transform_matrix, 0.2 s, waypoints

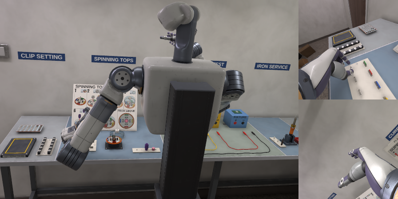R 570 -32 1430, 50 86 11, 86 -51 8, 96, tips 15 -12 123, 21 106 124, 4 106 125, -13 107 122, -28 104 102. L 380 484 854, 39 5 -92, 4 -100 -4, 10, tips 15 -29 125, 15 -64 125, 7 -44 74, -10 -40 66, -21 -39 59. Base. Camera -884 260 1594, 92 -14 -35, -13 -99 8
right matrix: -0.128 0.858 0.497 0.570 -0.058 -0.507 0.860 -0.032 0.990 0.081 0.115 1.430; gripper: 0.096; thumb: 0.015 -0.012 0.123; index: 0.021 0.106 0.124; middle: 0.004 0.106 0.125; ring: -0.013 0.107 0.122; little: -0.028 0.104 0.102
left matrix: 0.919 0.035 0.392 0.380 0.018 -0.999 0.046 0.484 0.393 -0.036 -0.919 0.854; gripper: 0.010; thumb: 0.015 -0.029 0.125; index: 0.015 -0.064 0.125; middle: 0.007 -0.044 0.074; ring: -0.010 -0.040 0.066; little: -0.021 -0.039 0.059
base: 0.000 0.000 0.000

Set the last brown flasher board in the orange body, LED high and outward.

right matrix: -0.128 0.858 0.497 0.570 -0.058 -0.507 0.860 -0.032 0.990 0.082 0.115 1.430
left matrix: 0.921 0.069 0.383 0.380 0.048 -0.997 0.063 0.487 0.386 -0.040 -0.922 0.839; thumb: 0.015 -0.028 0.125; middle: 0.007 -0.044 0.073; ring: -0.010 -0.040 0.065
